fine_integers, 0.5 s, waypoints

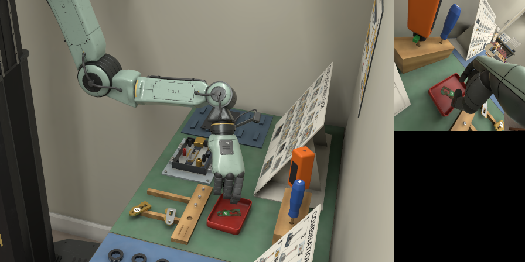R 597 -185 64, 1 -3 -100, 23 -97 3, 12, tips 22 34 129, 23 79 131, 8 53 89, -13 49 79. Base. Camera 631 -1249 899, -10 85 -52, 99 14 4
59650,-18493,6445,30932,3641,152,1237,2199,3417,12885,2308,7858,13105,814,5270,8941,-1324,4865,7949,0,0,0

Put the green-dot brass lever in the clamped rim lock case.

59693,-18492,6460,30931,3637,150,7328,2085,-959,14827,1925,12119,14939,812,5275,8888,-1322,4878,7863,6,0,-11
